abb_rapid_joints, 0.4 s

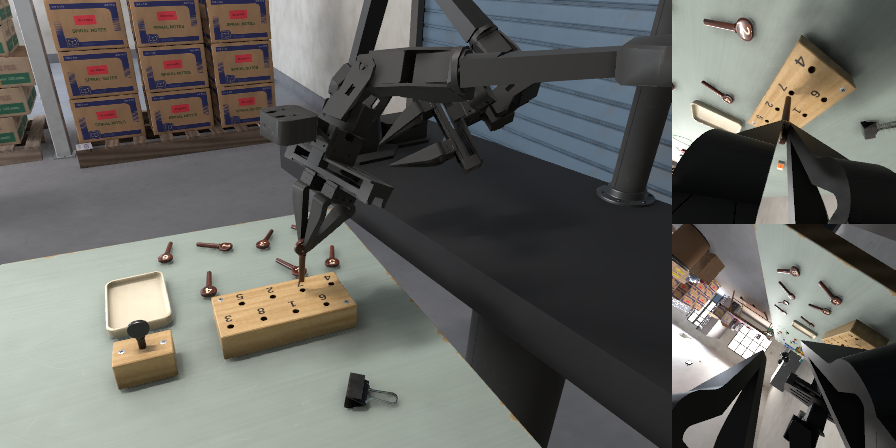R joints 94 23 102 -55 96 81, 200 -124 153, 84 -35 -41, -7 69 -72, 34. L joints 65 46 52 -27 72 82, 387 -33 101, 47 0 -88, -16 98 -8, 5. Camera 602 426 381, -43 -78 -45, -87 49 -1
T_ROB_R: MoveAbsJ [94.3,23.5,101.9,-54.6,95.5,80.9], vmax, fine, tool0;
T_ROB_R: g_MoveTo 34.3;
T_ROB_L: MoveAbsJ [65.3,46.2,52.0,-26.6,71.6,82.0], vmax, fine, tool0;
T_ROB_L: g_MoveTo 5.4;

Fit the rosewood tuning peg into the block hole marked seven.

T_ROB_L: MoveAbsJ [65.3,49.4,47.2,-26.2,75.4,78.8], vmax, fine, tool0;
T_ROB_L: g_MoveTo 0.0;
